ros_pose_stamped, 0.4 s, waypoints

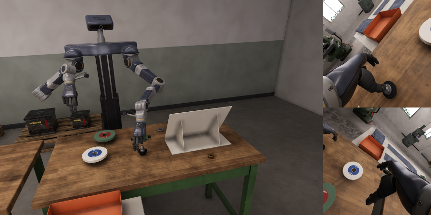R 473 -192 320, 0 0 -100, 100 0 0, 96, tips 15 -12 123, 24 105 124, 6 106 125, -10 40 66, -21 39 60. L 643 150 96, 0 0 -100, -94 34 0, 70, tips 15 -4 125, 24 -89 125, 6 -89 125, -10 -40 66, -22 -39 60. Base. Camera 1738 47 782, -90 21 -38, 24 97 -3
right_pose: {position: {x: 0.4726, y: -0.1923, z: 0.3197}, orientation: {x: -0.707, y: -0.707, z: 0.000, w: 0.002}}
right_gripper: {position: 0.0960}
right_thumb: {thumb_x: 0.0150, thumb_y: -0.0123, thumb_z: 0.1230}
right_index: {index_x: 0.0239, index_y: 0.1054, index_z: 0.1244}
right_middle: {middle_x: 0.0061, middle_y: 0.1063, middle_z: 0.1253}
right_ring: {ring_x: -0.0100, ring_y: 0.0400, ring_z: 0.0663}
right_little: {little_x: -0.0210, little_y: 0.0388, little_z: 0.0600}
left_pose: {position: {x: 0.6434, y: 0.1496, z: 0.0959}, orientation: {x: -0.572, y: 0.820, z: 0.000, w: 0.000}}
left_gripper: {position: 0.0699}
left_thumb: {thumb_x: 0.0149, thumb_y: -0.0043, thumb_z: 0.1245}
left_index: {index_x: 0.0238, index_y: -0.0888, index_z: 0.1253}
left_middle: {middle_x: 0.0059, middle_y: -0.0895, middle_z: 0.1253}
left_ring: {ring_x: -0.0100, ring_y: -0.0401, ring_z: 0.0660}
left_little: {little_x: -0.0215, little_y: -0.0389, little_z: 0.0597}
base: {forward: 0.0000, left: 0.0000, turn_left: 0.000}

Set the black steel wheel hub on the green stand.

right_pose: {position: {x: 0.4717, y: -0.1912, z: 0.3203}, orientation: {x: -0.708, y: -0.707, z: -0.001, w: 0.001}}
right_thumb: {thumb_x: 0.0149, thumb_y: -0.0120, thumb_z: 0.1231}
right_index: {index_x: 0.0236, index_y: 0.1055, index_z: 0.1243}
right_middle: {middle_x: 0.0054, middle_y: 0.1063, middle_z: 0.1253}
right_ring: {ring_x: -0.0101, ring_y: 0.0400, ring_z: 0.0660}
right_little: {little_x: -0.0207, little_y: 0.0389, little_z: 0.0599}
left_pose: {position: {x: 0.6078, y: 0.1789, z: 0.0852}, orientation: {x: -0.572, y: 0.820, z: 0.001, w: -0.001}}
left_thumb: {thumb_x: 0.0151, thumb_y: -0.0040, thumb_z: 0.1245}
left_middle: {middle_x: 0.0059, middle_y: -0.0891, middle_z: 0.1253}
left_ring: {ring_x: -0.0101, ring_y: -0.0402, ring_z: 0.0663}
left_little: {little_x: -0.0209, little_y: -0.0389, little_z: 0.0589}
base: {forward: -0.0002, left: 0.0001, turn_left: 0.000}
